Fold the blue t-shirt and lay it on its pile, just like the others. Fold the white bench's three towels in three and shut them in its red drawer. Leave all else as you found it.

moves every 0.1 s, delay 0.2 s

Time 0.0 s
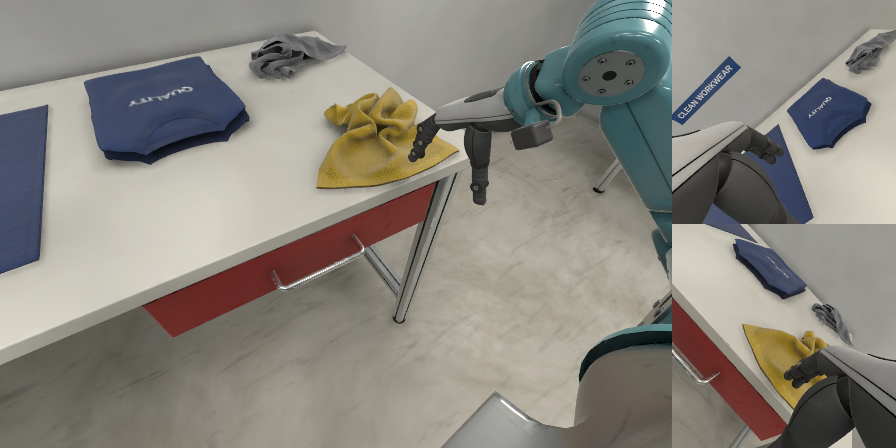C549 R538574342500600500441500581096t515488623i521606624m504606625e605573305 L434510314500600500559500419096t515512623i521394624m504394625e413491237 E464549

hold
E510496
E535486
E568473
E596462
E609457
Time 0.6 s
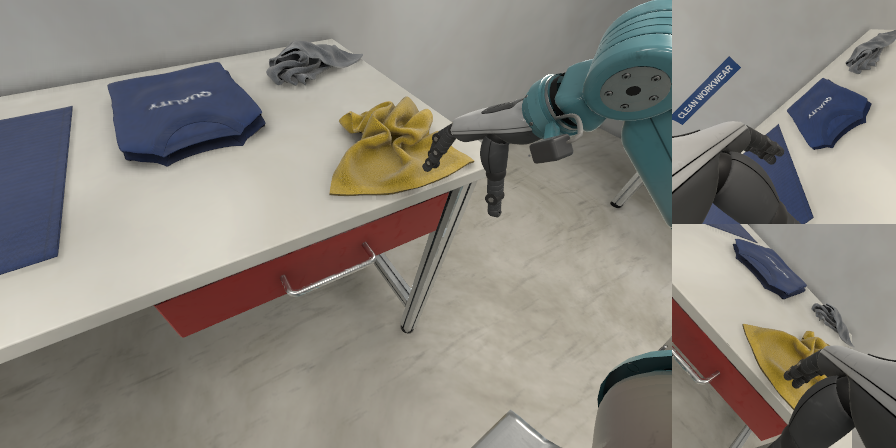C547 R547575339500600500448500585096t515488623i521606624m504606625e610573296 L441510318500600500552500415096t515512623i521394624m504394625e414492243 E469547

E602460
E577470
hold
hold
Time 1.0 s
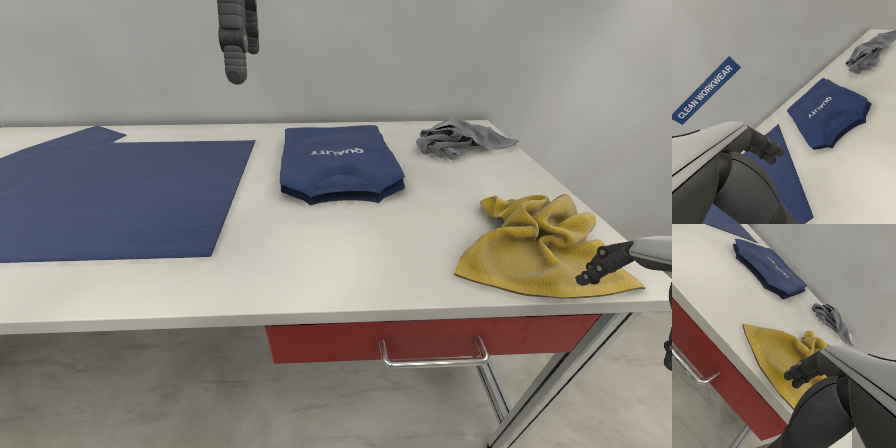C537 R587578306500600500489500599096t515488623i521606624m504606625e626576240 L483513333500600500511500401096t515512623i521394624m504394625e426495277 E494537

hold
hold
hold
hold
hold
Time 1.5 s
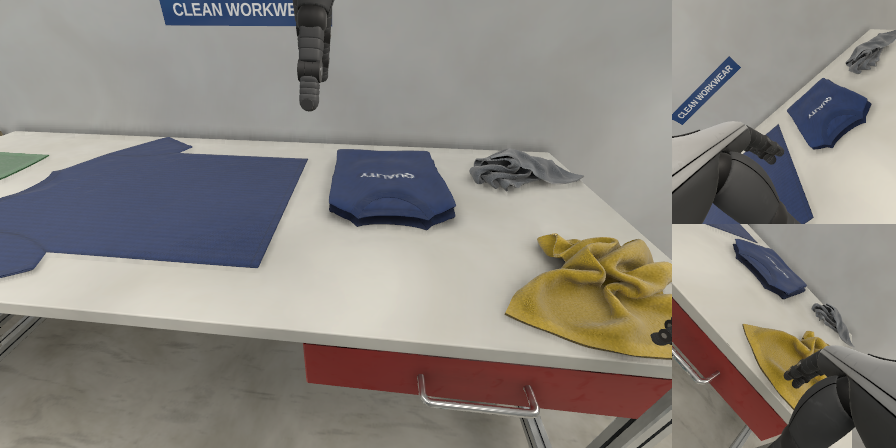C535 R595579296500600500500500600096t515488623i521606624m504606625e627577227 L494514334500600500500500400096t515512623i521394624m504394625e431496284 E500534

E506499
E528498
E561496
E592493
E612492
E615492
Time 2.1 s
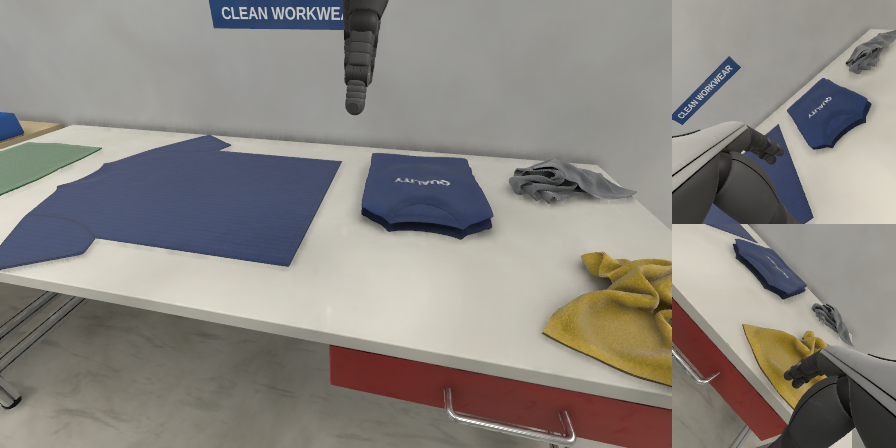C534 R606579275500600500521500598096t515488623i521606624m504606625e623577200 L515515332500600500479500402096t515512623i521394624m504394625e444496297 E512534

E599493
E567495
hold
hold
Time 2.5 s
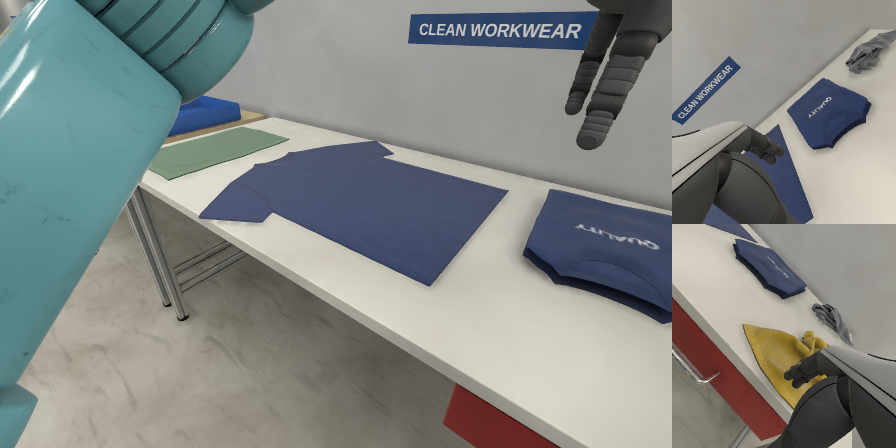C532 R615579228500600500558500581096t515488623i521606624m504606625e601578153 L554515317500600500442500419096t515512623i521394624m504394625e475497313 E536532

hold
hold
hold
hold
hold
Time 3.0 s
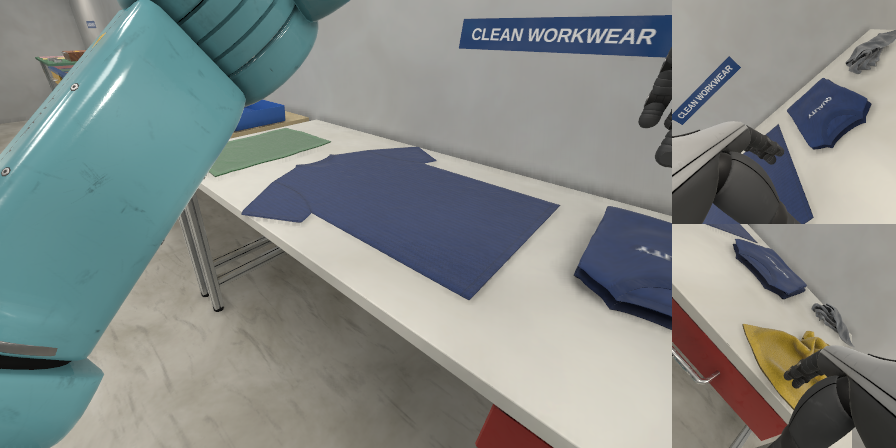C532 R614580219500600500564500577096t515488623i521606624m504606625e594578145 L561515313500600500436500423096t515512623i521394624m504394625e482497315 E540532

E488511
E462535
E429566
E400593
E385607
E388604
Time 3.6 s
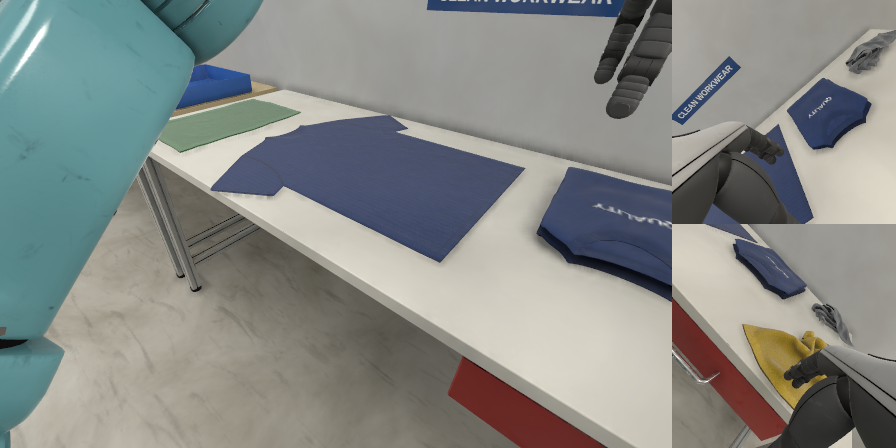C542 R615576242500600500549500587096t515488623i521606624m504606625e608575166 L545512324500600500451500413096t515512623i521394624m504394625e466493311 E529541

E410584
E444552
hold
hold
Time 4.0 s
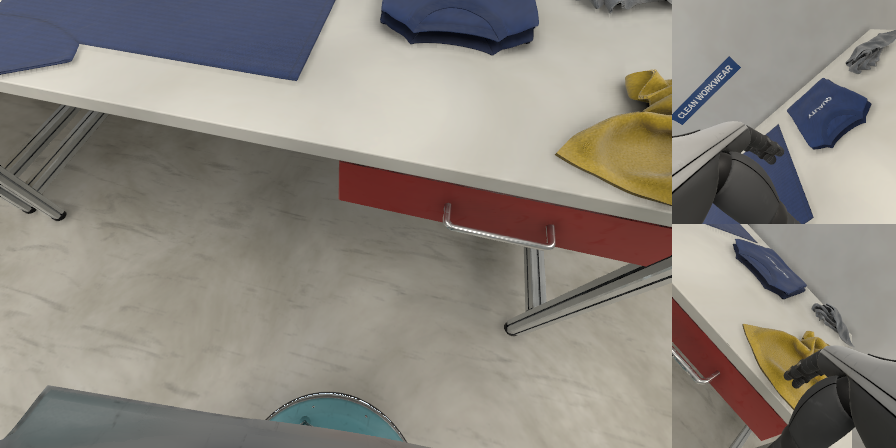C564 R601570293500600500509500600096t515488623i521606624m504606625e626569221 L504506340500600500491500400096t515512623i521394624m504394625e437487297 E506564

hold
hold
hold
hold
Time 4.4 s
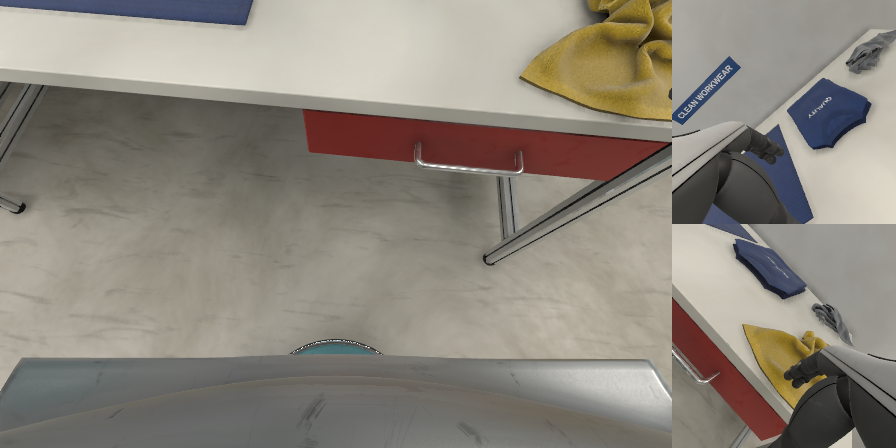C569 R595569304500600500500500600096t515488623i521606624m504606625e627568235 L494505342500600500500500400096t515512623i521394624m504394625e431486292 E500569

hold
R500497500 L500497499
R500492499e501491498 L500491498e503500503
R500486499e501483496 L500485498e504497503
R500481499501500500500e501477494 L500480498501500500500e505491501
R500477499e502473495 L500477499e506488498
R500474500e504469497 L500474500e508485497
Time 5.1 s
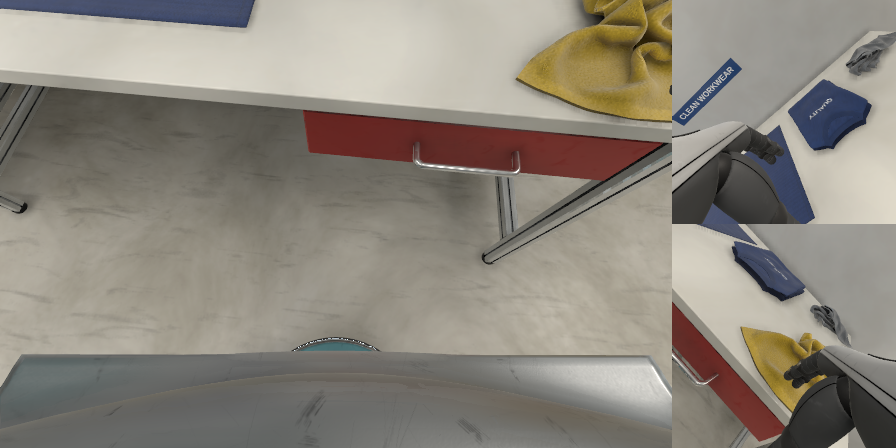C569 R595569305500600500500500600096t515488623i521606624m504606625e627567236 L494504342500600500500500400096t515512623i521394624m504394625e432489294 E500569

R500473500e504469498 L500473500e509484495
R500477500e502473497 L500478499e506484495
R500479500e502474496 L500479500e505484495
R500480500e501475496 L500480500e505484495
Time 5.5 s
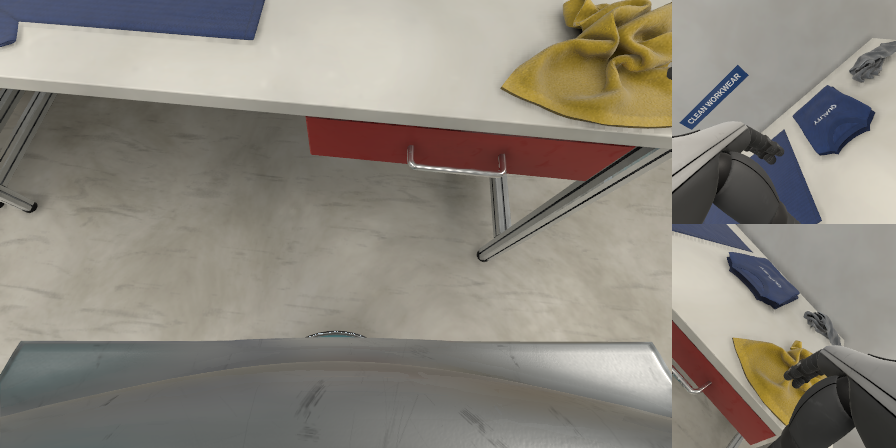C569 R595567310500600501500499600096t515488623i521606624m504606625e629564239 L494502347500600501500501400096t515512623i521394624m504394625e436492297 E500569

R500479500e501475496 L500479500e505483495
R500478500e501473496 L500479500e505482495
R500478500e502472495 L500478500e506482494
R500479500e502474496 L500480501e505483495
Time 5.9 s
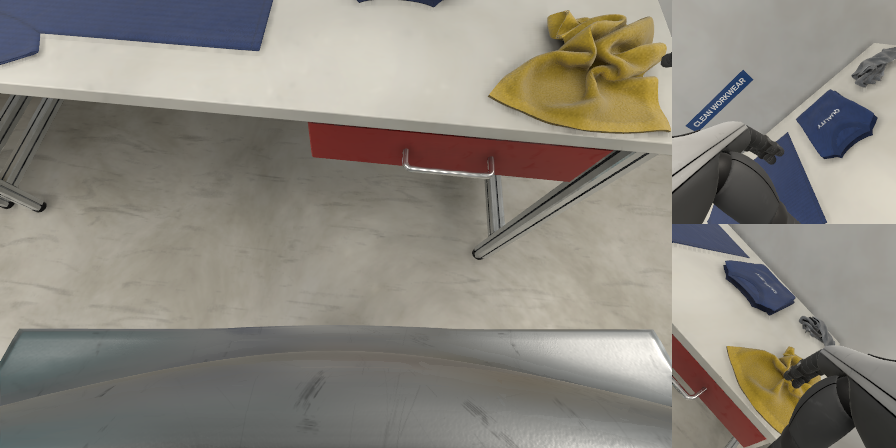C569 R595568315500600501500499600096t515488623i521606624m504606625e629562242 L494503352500600501500501400096t515512623i521394624m504394625e438494300 E500569

R500481500e501476496 L500481501e504483495
R500480500e501475496 L500480501e505483495
R500479500e501474496 L501479500e506482495
R500479500e501473497 L501479500e505482495
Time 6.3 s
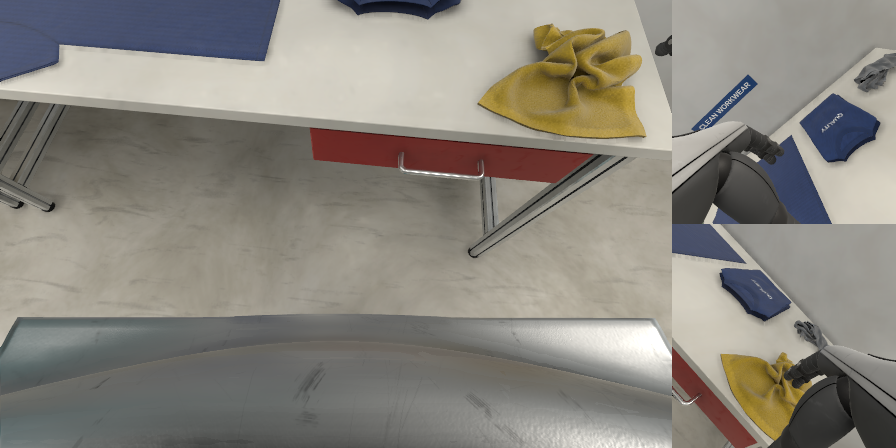C569 R595568319500600501500499600096t515488623i521606624m504606625e630560245 L494503356500600501500501400096t515512623i521394624m504394625e440496302 E500569

R500480501e501474497 L500480501e505482495
R500480501e501474497 L500480501e506483495
R500479500e501474497 L500480501e506483495
R500480500e501475497 L500481500e505484496
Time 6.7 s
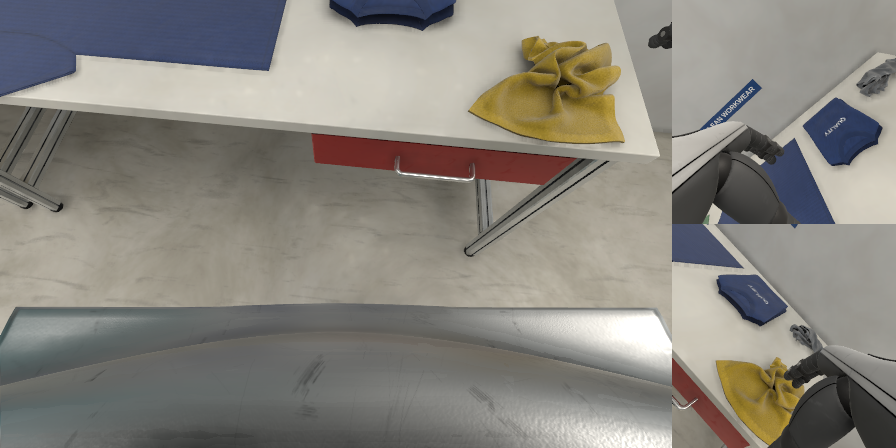C569 R595569323500600501500499600096t515488623i521606624m504606625e631556247 L494504361500600501500501400096t515512623i521394624m504394625e444496303 E500569

R500481500e501476498 L500481501e505484496
R500482501e501477498 L500483501e506485497
R500484501e500478498 L500484501e506487497
R500488500499500500500e500481497 L500488501e504490499
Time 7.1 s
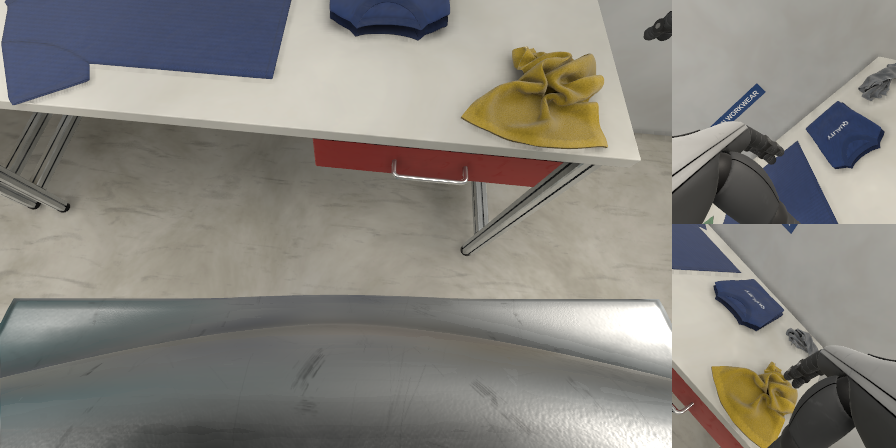C569 R595569327500600501500499600096t515488623i521606624m504606625e631554249 L494504364500600501500501400096t515512623i521394624m504394625e446498305 E500569

R500493500e500486497 L500493501e503495501
Re500493498 L500498501499500500500e503500501
hold
hold
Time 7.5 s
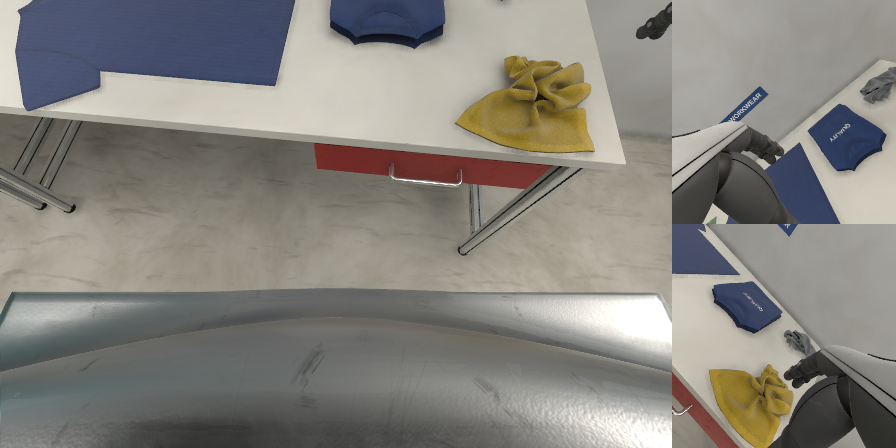C569 R595570329500600500500500600096t515488623i521606624m504606625e631555250 L494506366500600501500501400096t515512623i521394624m504394625e447502307 E500569

hold
hold
R500499500 B500501500
B502505499
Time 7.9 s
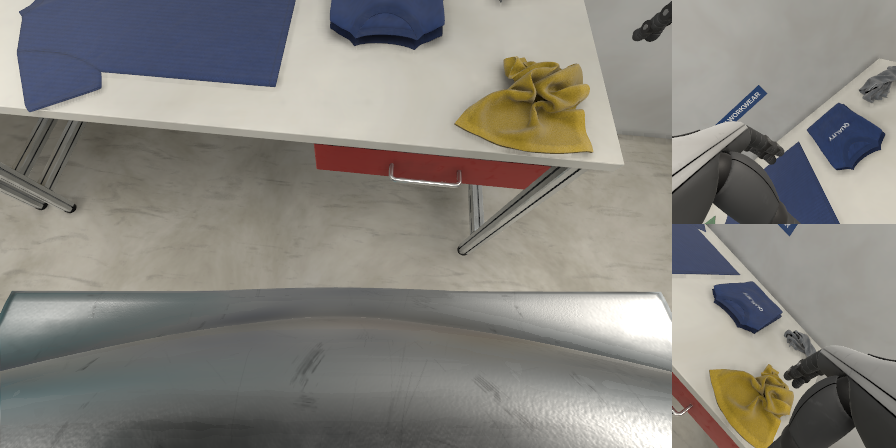C569 R595571329500600500500500600096t515488623i521606624m504606625e631555250 L494507367500600500500500400096t515512623i521394624m504394625e448503307 E500569

B505512499
B508520498
B511528497
B514536496
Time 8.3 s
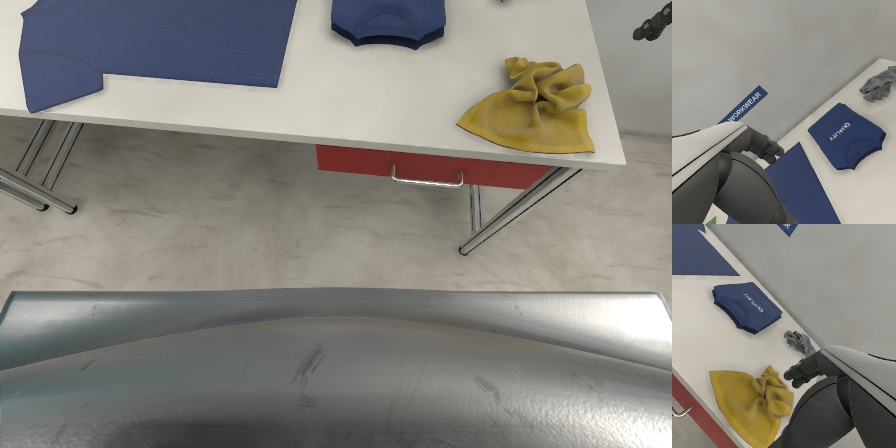C569 R595571329500600500500500600096t515488623i521606624m504606625e630555251 L494506367500600500500500400096t515512623i521394624m504394625e447502307 E500569

B517542495
B519547494
B521552494
B523557493
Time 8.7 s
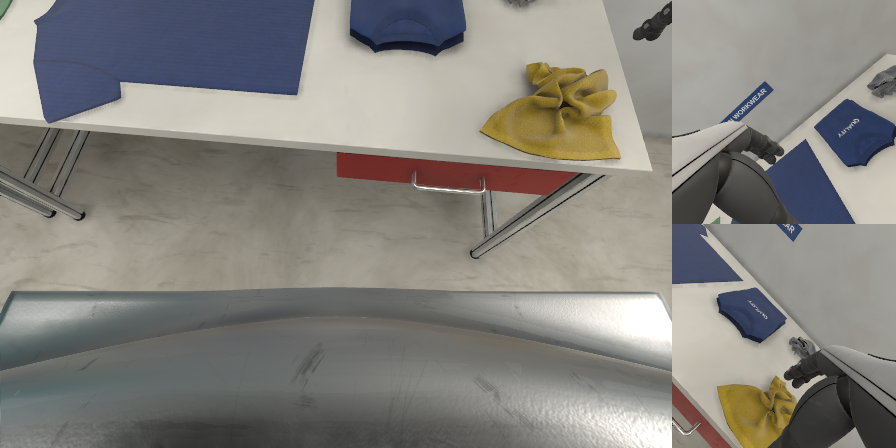C569 R595571329500600500500500600096t515488623i521606624m504606625e631555251 L494506367500600500500500400096t515512623i521394624m504394625e448502307 E500569

B525560493
B525562493
B526564493
B526565492
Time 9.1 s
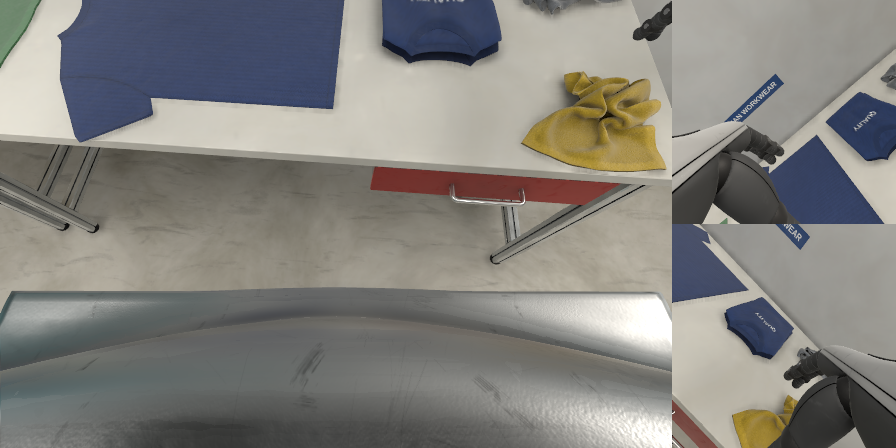C569 R595571329500600500500500600096t515488623i521606624m504606625e628555251 L494506367500600500500500400096t515512623i521394624m504394625e445502308 E500569

B526564492
B525563493
B525561493
B523558493
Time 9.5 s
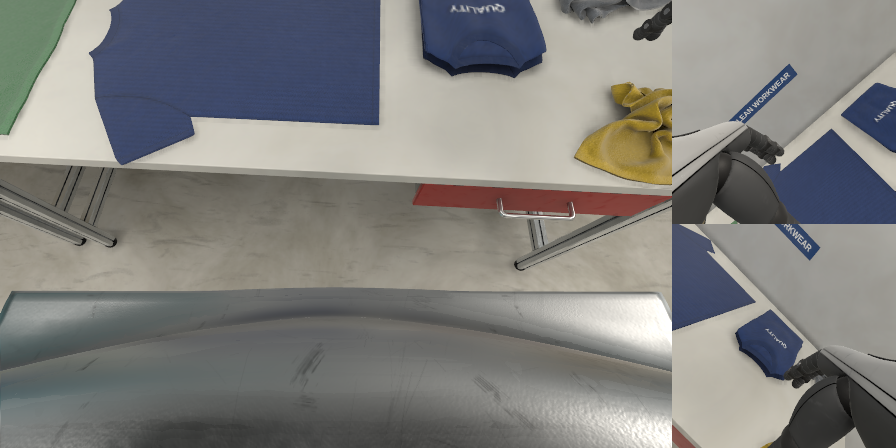C569 R595571329500600500500500600096t515488623i521606624m504606625e628555251 L494506367500600500500500400096t515512623i521394624m504394625e445502308 E500569

B522553494
B520548495
B517543495
B514537495
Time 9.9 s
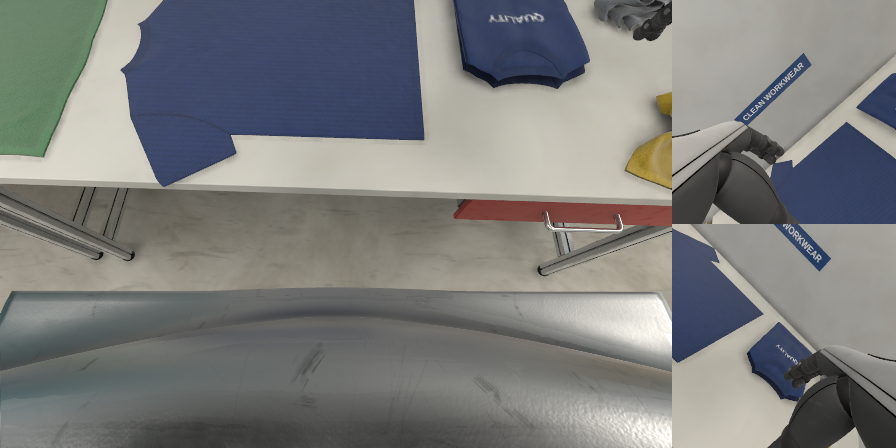C569 R595571329500600500500500600096t515488623i521606624m504606625e629555251 L494506367500600500500500400096t515512623i521394624m504394625e446502308 E500569

B512531496
B510523498
B506515499
B503508499
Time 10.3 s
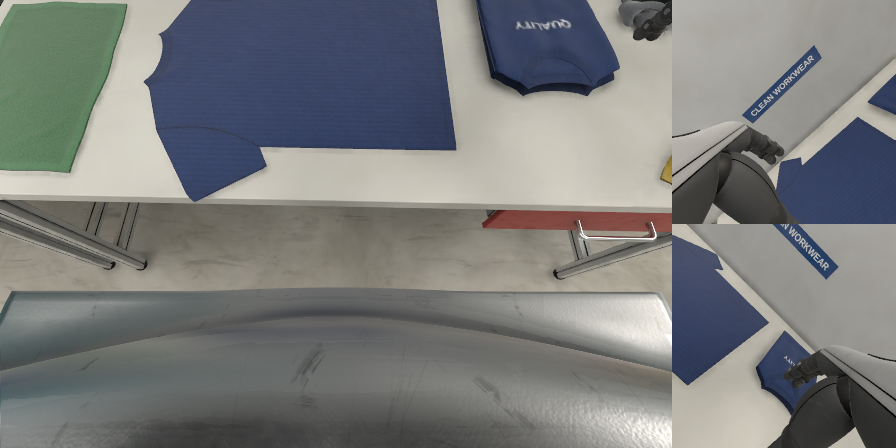C569 R595571329500600500500500600096t515488623i521606624m504606625e632555250 L494506367500600500500500400096t515512623i521394624m504394625e448502307 E500569

hold
hold
hold
hold
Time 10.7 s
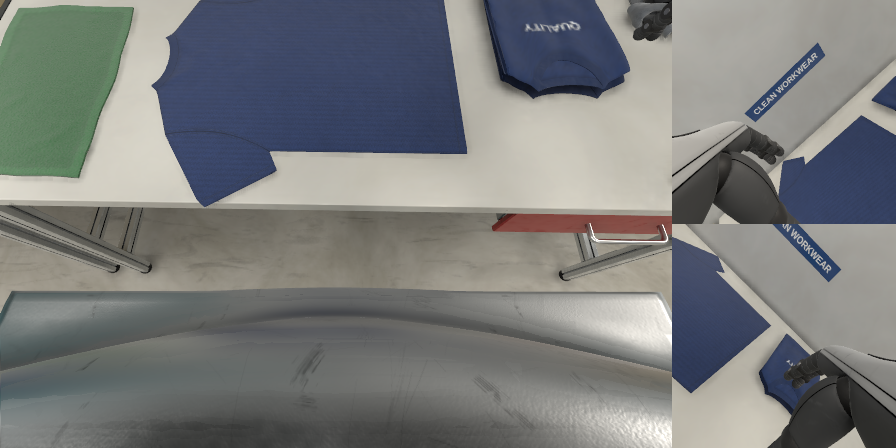C569 R595571329500600500500500600096t515488623i521606624m504606625e631555250 L494506367500600500500500400096t515512623i521394624m504394625e448502307 E500569

hold
hold
hold
E500497
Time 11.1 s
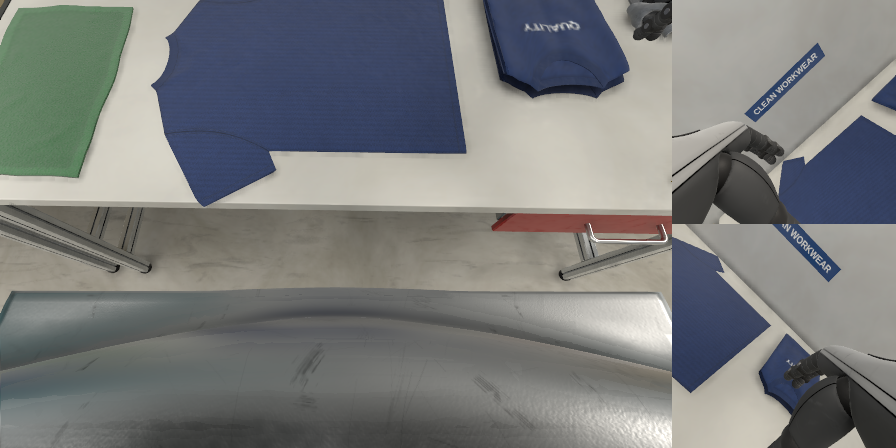C569 R595571329500600500500500600096t515488623i521606624m504606625e631555250 L494506367500600500500500400096t515512623i521394624m504394625e448502307 E500569

E500480
E500455
E500436
E500437
E500457
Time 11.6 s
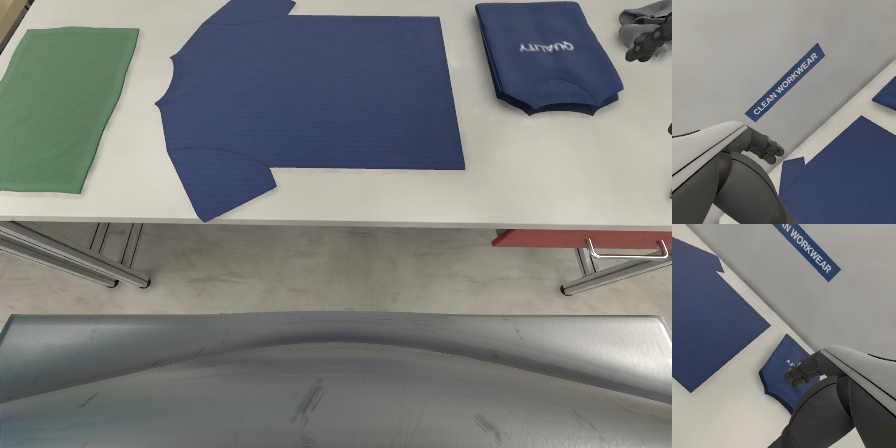C565 R595572328500600500500500600096t515488623i521606624m504606625e631556249 L494507365500600500500500400096t515512623i521394624m504394625e448503306 E500565

hold
hold
hold
hold
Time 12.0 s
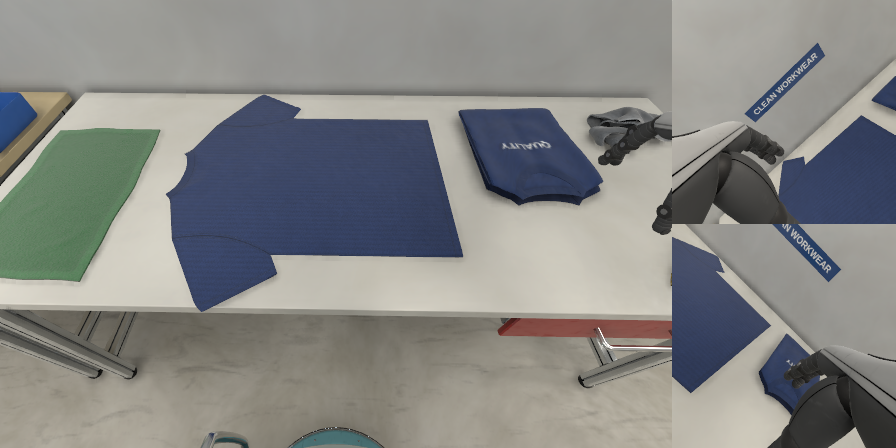C552 R595575324500600500500500600096t515488623i521606624m504606625e631559246 L494510362500600500500500400096t515512623i521394624m504394625e448506302 E500552

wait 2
R498501502m500499500 L496504498m500501500
R497502505m500499500 L492509496m500501500e482504504
R495503507t500504501i500497501m500499500 L489512495t500496501i500503501m500502500e475503503
R495503507t500502501i500498501m500498500 L488512495t500498501i500502501e475503502
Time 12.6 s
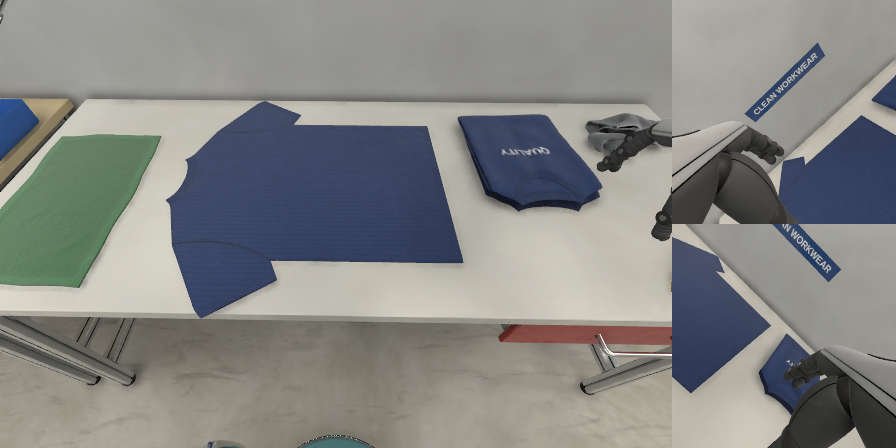C552 R594575325500600500500500600096t515488623i521606624m504606625e631558247 L493512361500600500500500400096t515512623i521394624m504394625e444508303 E500552

R495503507t500507502i500495502m500496500 L488513494t500493502i500505502m500503501e476505502
R495504508t500501500i500499500m500498500 L488514493t500499500i500501500m500502500e476504501
R493505509m500499500 L486517493e474504500
R492505510t500499500i500500499m500499500 L484519492t500501500i500500499m500501500e471506499
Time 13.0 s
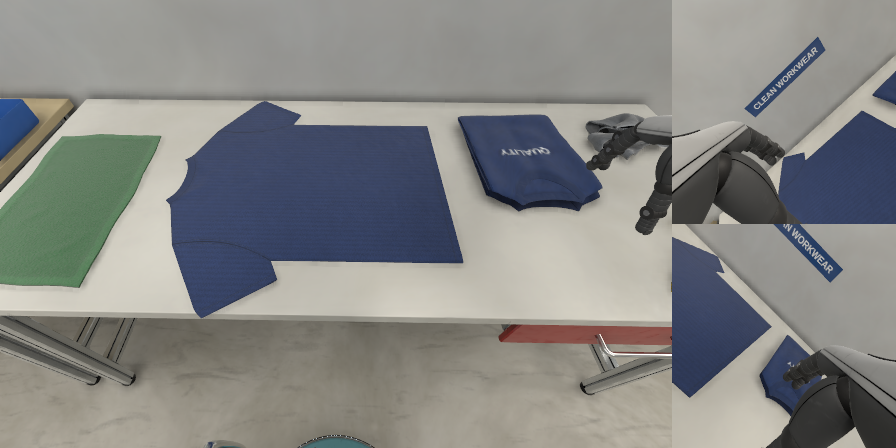C552 R592577328500600500500500600095t515492624i521602626m504603625e630559250 L488517359500600500500500400095t515508624i521398626m504397626e434509304 E500552

R492506511i500499500 L482521491i500501500m500501500e470512499
R491508512t500502500i500498500m500497500 L481523491t500498500i500502500m500502500e473515500
R490509513t500504501i500497501m500499500 L480527490t500496501i500503501m500501500e472518499
R490510513t500510502i500494502m500498501 L479529489t500490502i500507502m500502500
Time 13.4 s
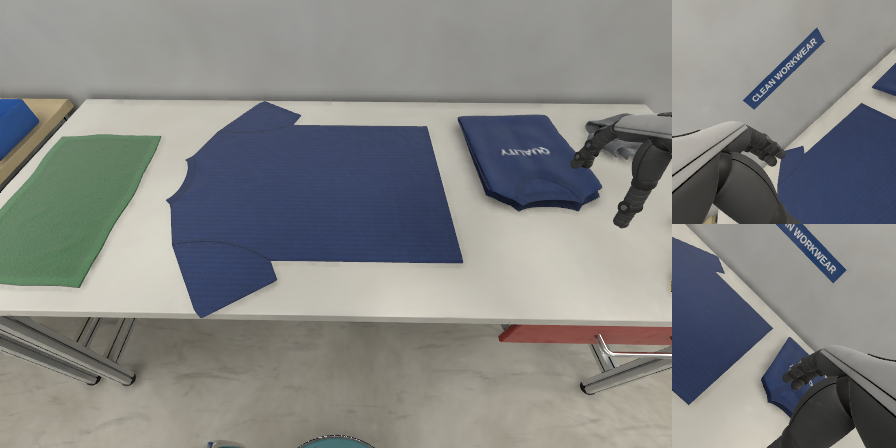C552 R590579332500600500500500600095t515492624i521601625m504602625e628562254 L482524356500600500500500400095t515508624i521399625m504398626e424512304 E500552

R489512514500501500500t500502500i500499500m500499500 L477532488t500498500i500502500m500504500
R488514514t500508501i500494501m500496500 L476534487500501500500t500493501i500505501m500503500
R488515514t500496499i500502499m500499500 L476537487t500504499i500498499
R488516515t500501499i500498499m500495500 L475539487t500499499i500502499m500505500
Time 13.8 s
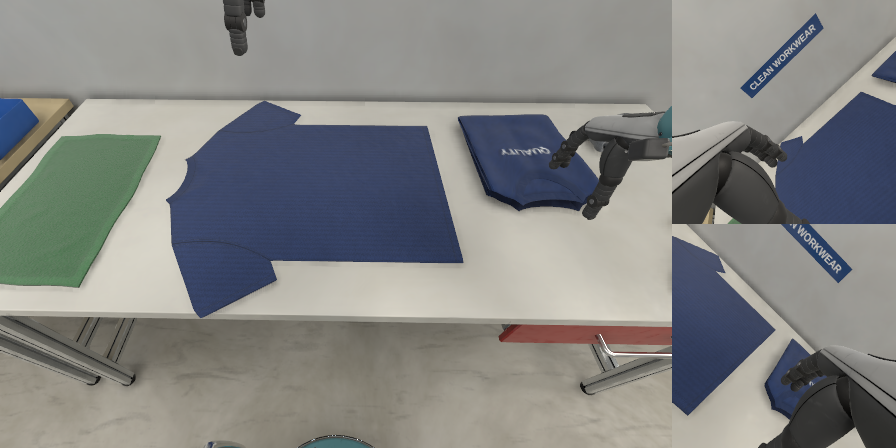C552 R585583337500600499500501600084t515499626i521597626m504600626e624567261 L473536351500600500500500400084t516501626i521404626m504400625e412521302 E500552

R487518514m500495500 L475541486499500500500
R487520513i500497499 L476544486i500503500m500505500e470522482
R487521513t500503500i500495500m500495500 L477545486t499497500i500504500m500505500
R487522512t500505501m500498500 L477546486t500495501m500502500
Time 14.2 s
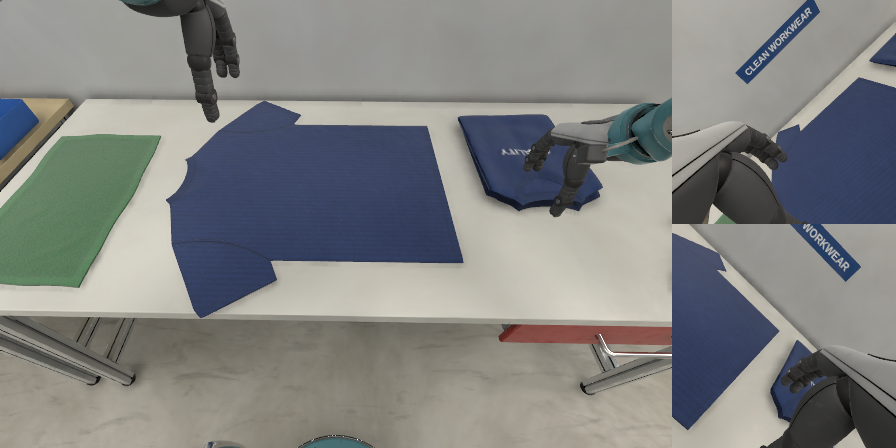C552 R580590343500600499501501600080t515500625i521595625m504595625e619572266 L462553345500600500499500400080t516501625i521406625m504405625e398532297 E500552

R487524510501501500500t500519500i500487501m500494500 L478547486t500481500i500513500m500506499
R488524509t500503500i500495500m500496500 L479547487500501500500t500497500i500503500m500504500
R489524507t500500499i500497500m500495500 L482547487t500500499i500503500m500505500
R489525506t500499500i500499500m500495500 L483547487t500501499i500502500m500505500
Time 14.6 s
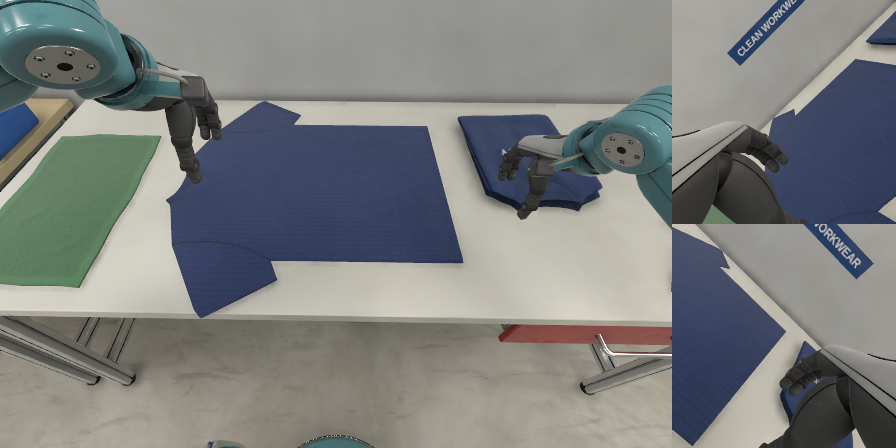C552 R574601349500600500502500600062t515510625i521585626m504589625e613579269 L452575339500600500499500400062t515490625i521415626m504411625e384544285 E500552

R489524505t500502500i500498500m500495500 L485546488t500492500i500507500m500503500
R490523504t500503500i500496500m500495500 L486544489t501479498i500514499m500505499e488512480
R491523502t500502500m500496500 L488542490t500498500i500502500m500503500
R492522500t500503500i500497500m500496500 L489540491t500497500i500503500m500504500
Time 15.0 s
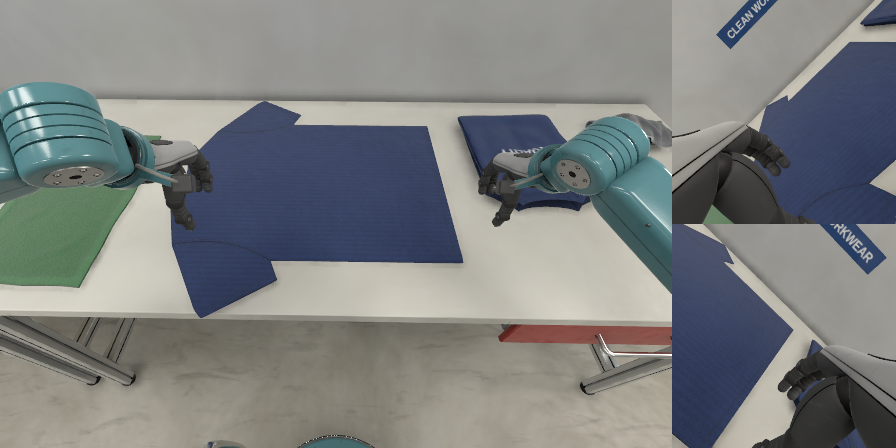C552 R570610351500600500502500600059t515509625i521583626m504584626e610582269 L445593334500600500498500400058t515490624i521417626m504416625e378550278 E500552

R492520500m500498500 L491537492t499507500i500496500
R493520500t500503500i500498500m500498500 L492535492t500502500i500499500m500502500
R494520500t500502499i500497499m500498499 L493532493
R494519499t500509499i500492499m500495499 L495530494i500501500m500502500
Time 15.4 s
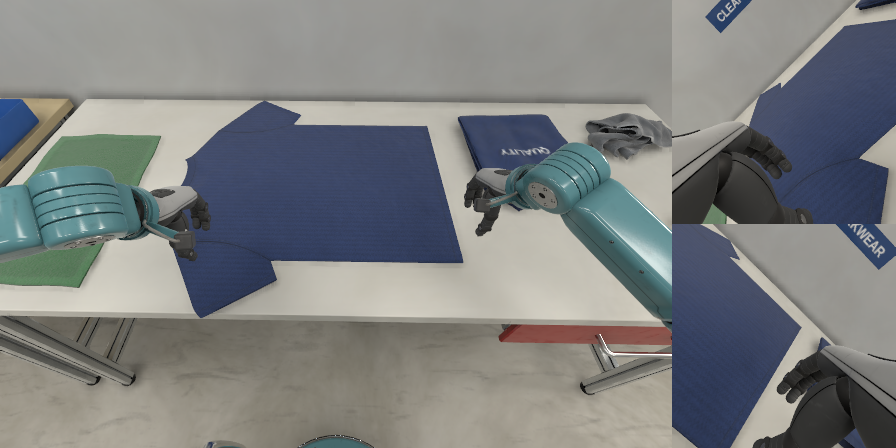C552 R566620352500600500502500600052t515513625i521580626m504580626e606587268 L440612330500600500498500400047t515484624i521422625m504420625e375556270 E500552

R495518499t500500499i500499500m500499500 L496528495i500501500
R496517500t500505500i500497500m500498500 L496526495t500499500
R496515500t500499500i500502500m500501500 L497522496t500496500i500502500
R497514499t500499500 L497519497t500499500i500501500m500501500
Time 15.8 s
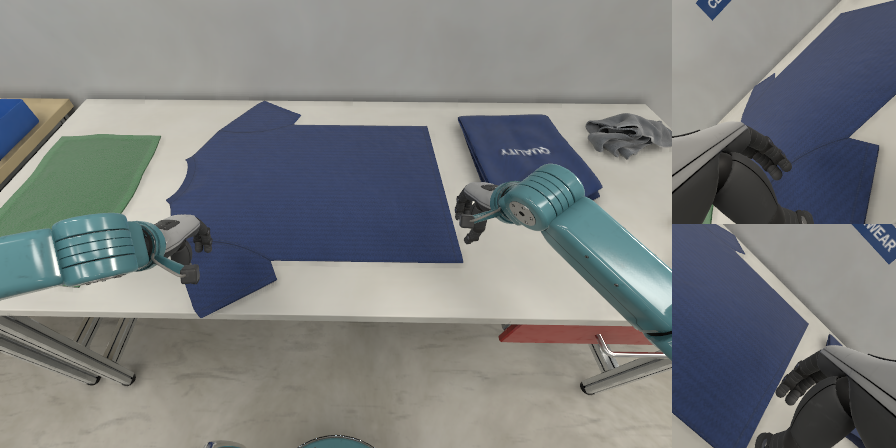C552 R563627352500600500502500600043t516518624i521575625m504576625e604589267 L438623327500600500498500400047t515484624i521422625m504422625e375560268 E500552

R498512499t500499500 L498518497t500496500i500503500e501503500
R498511500 L498517497t499500500i500501500
R497511500m500499500 L499514498
R497510500 L499513497t500501500i500499500
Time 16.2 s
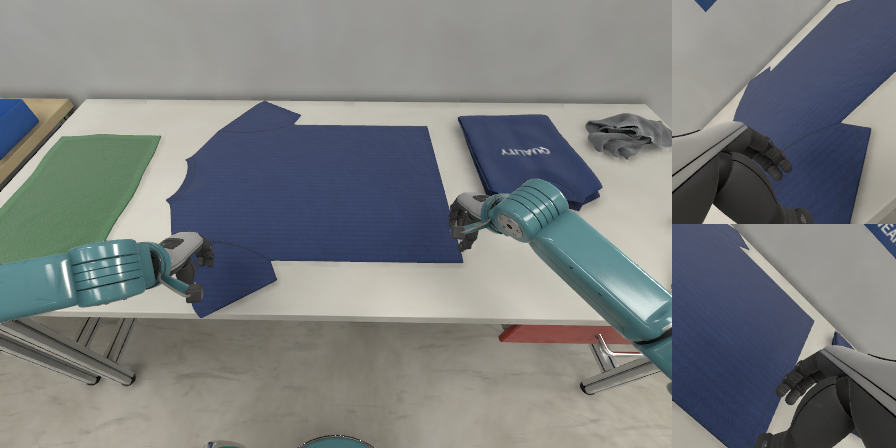C552 R562633351500600500502500600045t515517624i521576625m504577625e602591266 L437632326500600500498500400044t515482624i521424625m504423625e375562266 E500552

L499508499
R500502500
hold
hold
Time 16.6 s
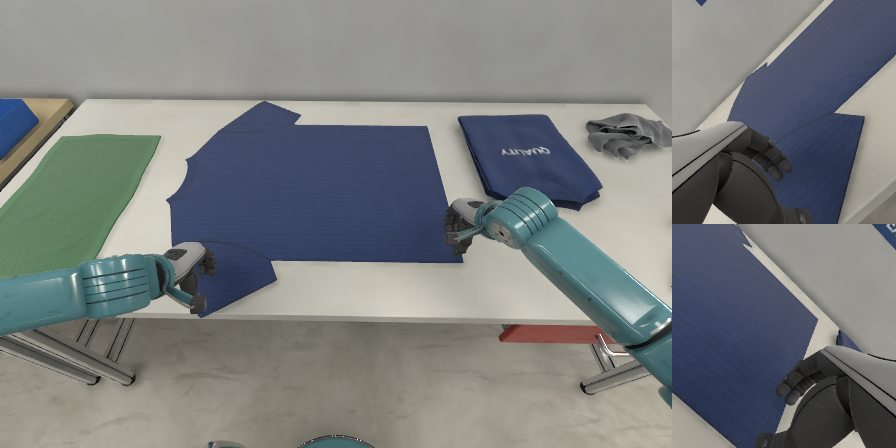C552 R561637352500600500502500600044t515517624i521577625m504576625e601593266 L437637325500600500498500400044t515482624i521424625m504423625e375564266 E500552

R500501500 L500501500
R500502500 L500503500
R500504500 L500505500
R500506500 L500506500
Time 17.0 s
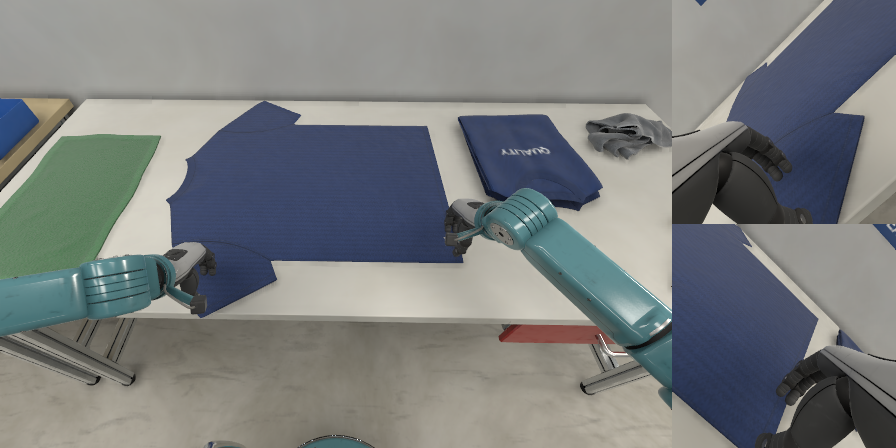C552 R561638351500600500502500600044t515517624i521577625m504576625e601593265 L437638325500600500498500400044t515482624i521424625m504423625e376564266 E500552

R500508501 L500508500
R500509501 L500509500
R500510501 L500510500
R500510500e499500500 L500510500
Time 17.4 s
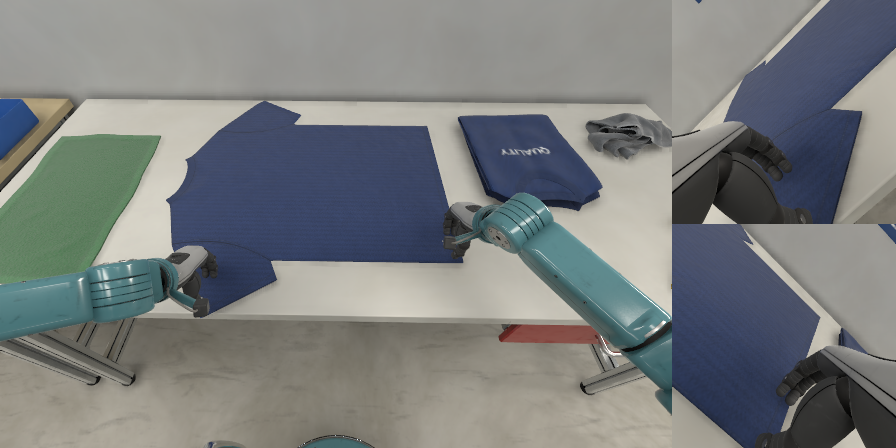C552 R561640352500600500502500600044t515517624i521577625m504576625e600593265 L437640325500600500498500400044t515482624i521424625m504423625e376565266 E500552

R500508500e500499501 L500509500
R501507500 L500507500
R500505501 L500505500
R500504501 L500503500
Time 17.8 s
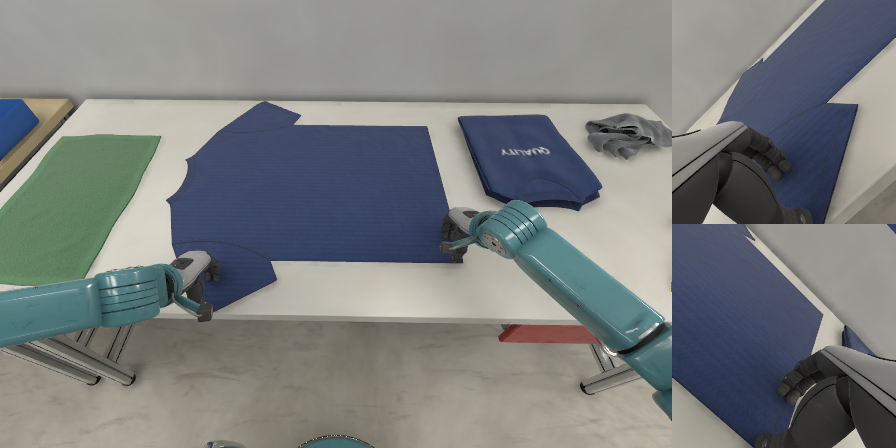C552 R561645352500600500502500600044t515517624i521577625m504576625e600594265 L437645325500600500498500400044t515482624i521424625m504423625e377568266 E500552

R500502500 L500502500
Ri500500501m500501501
Rt500501500
Lm499500501
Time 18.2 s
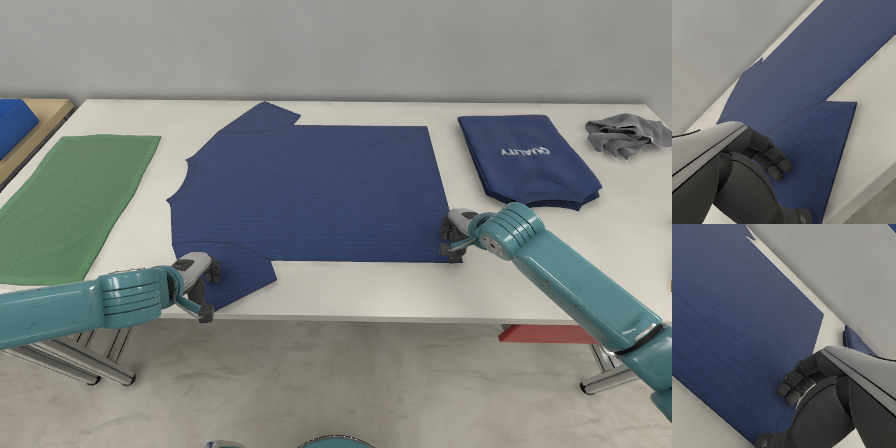C552 R561645352500600501502499600044t515517624i521576625m504576625e599594265 L437645325500600500498500400044t515482624i521424625m504424625e377568266 E500552

Rt500503500i500498500m500498500 Lt500498500i500502500m500502501
Rt500507499i500494499 Lt500495500i500503500m500501500
R500503500t501515498i500489498m500495499 Lt501487498i500508499m500503499
Rt501518496i500487497m500494498 Lt501480495i500513497m500506498
Rt500511498i500492499m500495499 L500502499t501486497i500510498
Rt500503500m500497500 Lt500494499m500504500
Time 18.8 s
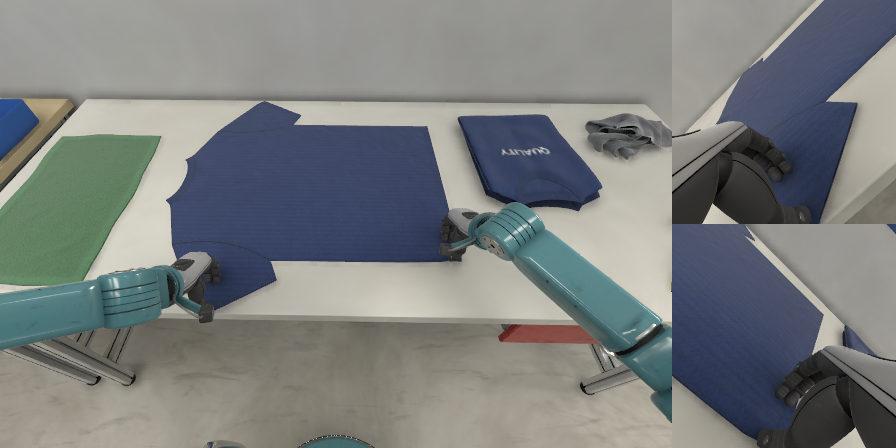C552 R561645352500600501502499600029t516527623i521569624m504572624e599594265 L437645325500600500498500400033t515475624i521429625m504426625e377568266 E500552

Rt499496502i500501501 Lt500502502i500500501
Rm500499501 L500501500i500500501m500502501
Rt500496501m500499501 Lt500503501
Rt500499501i500499501m500498501 Lt500499500i500501500m500503500
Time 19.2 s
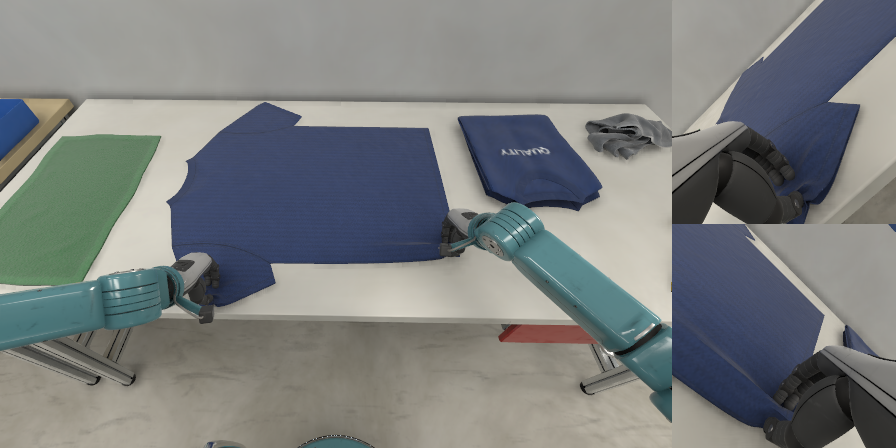C552 R561645352500600501502499600019t516532623i521564624m504568624e599594265 L437645325500600500498500400018t516467623i521436624m504431624e377568266 E500552

Rt500501500 Lt500499500
Rt500504499i500498500m500498500 Lt500498500i500502500
Rt501510497i500493498m500495499 Lt500492498i500506499m500504500
Rt501513496i500491497m500494499 Lt501485495i500511497m500507499
Rt502519494i499487496m500492498 Lt502478491i499515495m500509497
Rt502519492i499487495m500492497 Lt502479491i499514495m500509497
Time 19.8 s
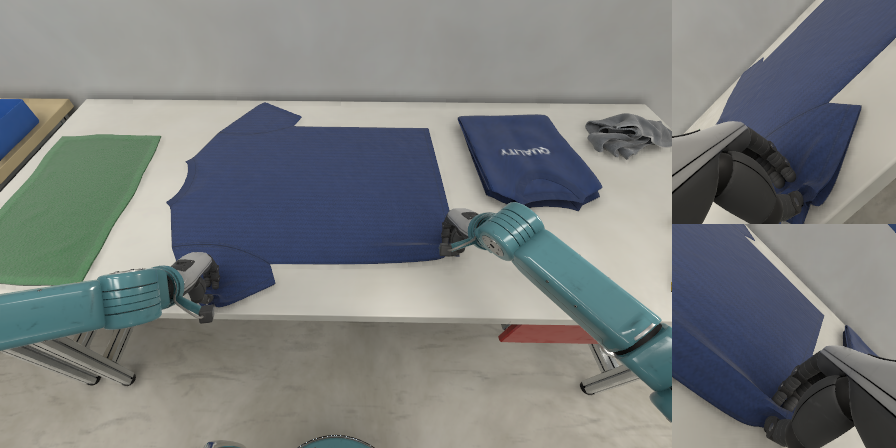C552 R561645352500600501502499600010t516536622i521560624m504563624e599594265 L437645325500600500498500400010t516463622i521440624m504435624e377568266 E500552

Rt502519491i499486494m500493497 Lt502484493i499513495m500507498
Rt503522489i500482493m500492497 Lt503485493i500514494m500507498
Rt503522489
Rt503525487i499479491m500491497 Lt503483491i499517493m501508498
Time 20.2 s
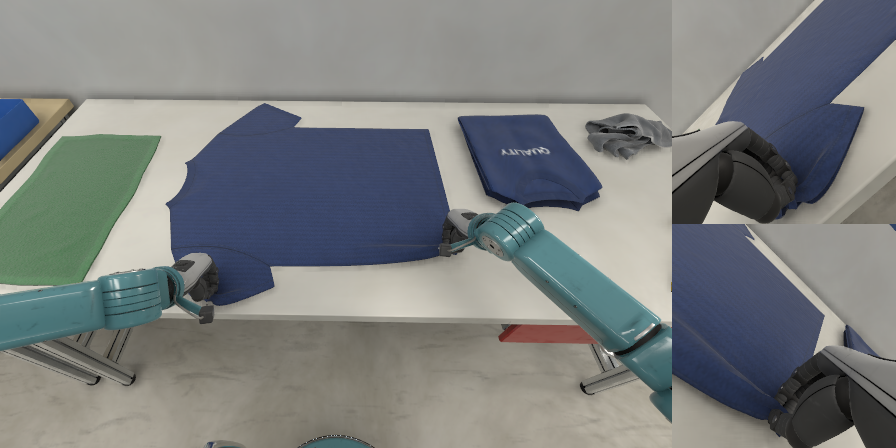C552 R561645352500600500502500600001t517542621i521558623m504558623e599594265 L437646325500600500498500400000t516451618i521445623m504442622e378568266 E500552

Rt502528485i496479490m500490496 L500501500
Rt503529484i496478489m501490496 Lt503481489i496518492m501508497
Rt504530484i499476489m501490496 Lt504478487i495519491m500509496
Rt504530483i498475488m501489495 Lt504477487i495519490m500510496
